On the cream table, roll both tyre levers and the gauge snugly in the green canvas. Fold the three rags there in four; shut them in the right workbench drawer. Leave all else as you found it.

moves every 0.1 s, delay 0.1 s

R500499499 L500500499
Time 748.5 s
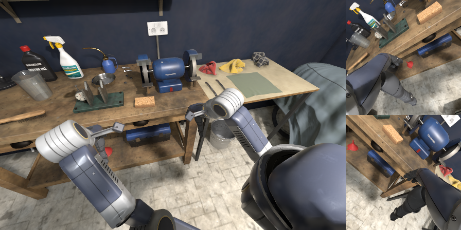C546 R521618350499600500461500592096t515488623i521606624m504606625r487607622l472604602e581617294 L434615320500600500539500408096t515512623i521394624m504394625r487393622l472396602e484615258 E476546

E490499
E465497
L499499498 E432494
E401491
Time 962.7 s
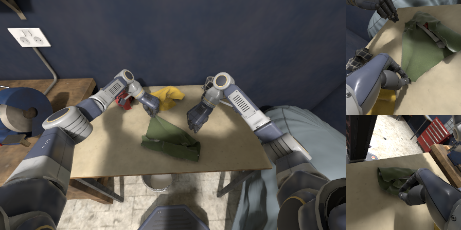C550 R524635339497600498418496443000t514541624i517552626m506544567r490542560l479540554e584604297 L471647371502600499403502525000t515462625i517449626m506455563r490457556l478459551e422585310 E497550

R497501498501507500500t501498500i500502500m500500502r500499502l500500502
R494502498500514500500t501487500i499513501m500500504r500498503l500500503
R493502498500517500500t501480500i498524502m500500506r500499505l500500503
R493502498500518500500i498518500
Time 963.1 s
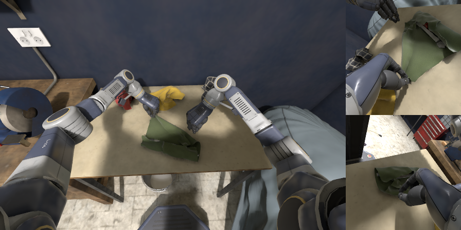C550 R522636339497600499409497458008t515531624i517563627m506544572r490540563l478540557e585607293 L471647371502600499403502525000t515462625i517449626m506455563r490457556l478459551e422585310 E497550

R492503497500518500500t500490500r500500502l500500502
R492503497500518500500r500500501e503510487
R493503498500517500500e503509487
R493503498501517500500l501499501e501510487
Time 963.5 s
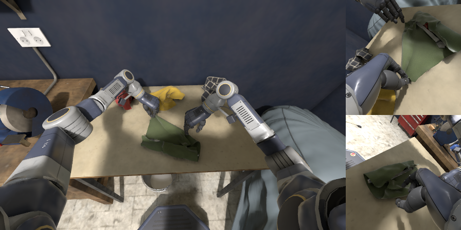C550 R519637339497600499402497481022t515521624i515573626m506544574r490540566l478540559e586612288 L471647371502600499403502525000t515462625i517449626m506455563r490457556l478459551e422585310 E497550

R492503497501518500500t500501500
R492503497500518500500
R493503498500517500500
R493503498500517500500
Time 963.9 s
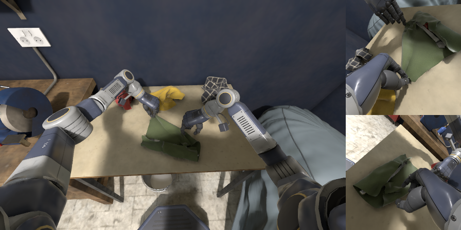C550 R516639338497600500400496507021t515522624i515573626m506544574r490540566l479539560e585617281 L471647371502600499403502525000t515462625i517449626m506455563r490457556l478459551e422585310 E497550

R493503498500518500500
R492503498501518499500
R492502497501517499500
R493502497500517500500
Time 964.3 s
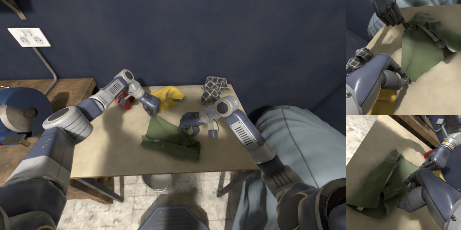C550 R512640338497600502407497537021t515522624i515573626m506544574r490540566l479539560e583622276 L471647371502600499403502525000t515462625i517449626m506455563r490457556l478459551e422585310 E497550

R493503498500517500500
R493503498501518500500e493507491
R492503498501518500500
R493502498500516500500
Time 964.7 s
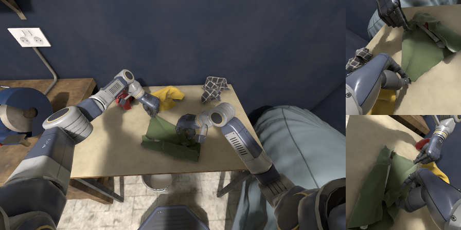C550 R509642337497600502420497560021t515522624i515573626m506544574r490540566l479539560e579626271 L471647371502600499403502525000t515462625i517449626m506455563r490457556l478459551e422585310 E497550

R495501498500509500500
hold
hold
hold
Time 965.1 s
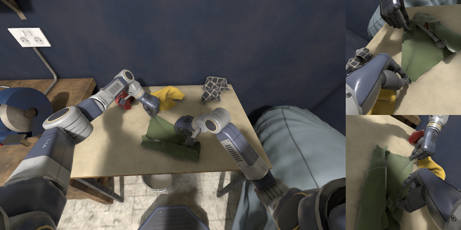C550 R508642337498600502425497567021t515522624i515573626m506544574r490540566l479539560e577627270 L471647371502600499403502525000t515462625i517449626m506455563r490457556l478459551e422585310 E497550

hold
R500510499500501500500
R500520498
R499516498
R500507499
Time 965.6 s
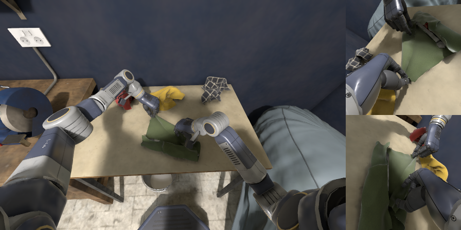C550 R508648337498600502426497567021t515522624i515573626m506544574r490540566l479539560e575629266 L471647371502600499403502525000t515462625i517449626m506455563r490457556l478459551e422585310 E497550

R500503500
R500503499
R500502499
Ri499499499
